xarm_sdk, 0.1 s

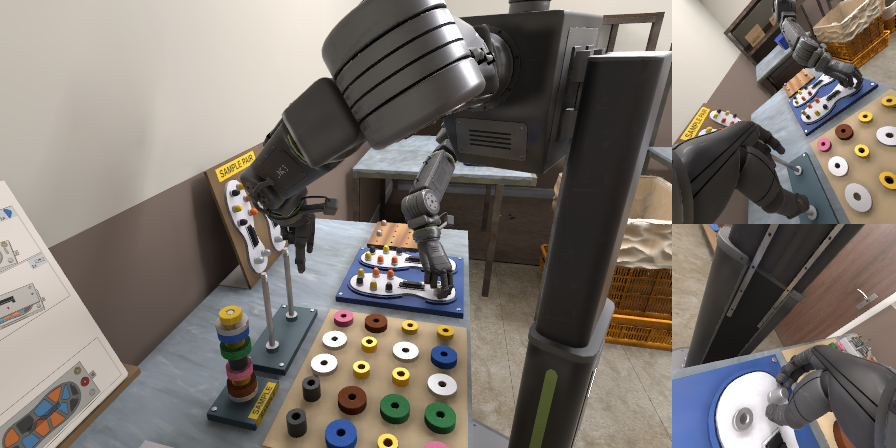R 165 14 42, 2 0 -100, -82 57 -1, 27, tips 13 20 105, 20 59 105, 6 59 105, -8 34 55, -18 33 50. L 264 342 237, 0 0 -100, -54 84 0, 38, tips 13 -5 104, 12 -73 105, 5 -36 63, -9 -33 55, -18 -33 50. Base. Camera -195 779 572, 61 -69 -40, -76 -65 -3
right.set_servo_cartesian([164.9, 14.4, 41.6, -179.2, 0.5, -124.9])
right.set_gripper_position(282)
right.move_thumb(12.9, 19.9, 104.7)
right.move_index(19.7, 59.4, 105.1)
right.move_middle(5.6, 59.0, 105.5)
right.move_ring(-8.5, 33.8, 55.2)
right.move_little(-17.7, 33.1, 49.8)
left.set_servo_cartesian([263.7, 341.9, 237.4, -179.9, -0.2, -147.5])
left.set_gripper_position(397)
left.move_thumb(12.6, -4.6, 104.3)
left.move_index(12.4, -73.5, 105.2)
left.move_middle(5.5, -36.2, 62.6)
left.move_ring(-8.8, -33.4, 55.2)
left.move_little(-18.3, -32.6, 49.9)
base.move(0.0, 0.0, 0.0)

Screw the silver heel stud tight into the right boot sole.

right.set_servo_cartesian([164.7, 15.1, 43.3, -179.7, 0.1, -91.9])
right.set_gripper_position(192)
right.move_thumb(12.9, 25.8, 104.7)
right.move_index(19.6, 55.4, 105.1)
right.move_middle(5.6, 54.0, 105.5)
right.move_ring(-8.5, 33.6, 54.6)
right.move_little(-18.3, 33.1, 49.4)
left.set_servo_cartesian([263.7, 341.9, 237.5, -179.9, -0.2, -147.5])
left.set_gripper_position(395)
left.move_thumb(12.2, -3.9, 104.3)
left.move_index(12.2, -74.2, 105.3)
left.move_middle(5.5, -36.2, 62.7)
left.move_ring(-8.8, -33.4, 55.3)
left.move_little(-18.1, -32.6, 50.0)
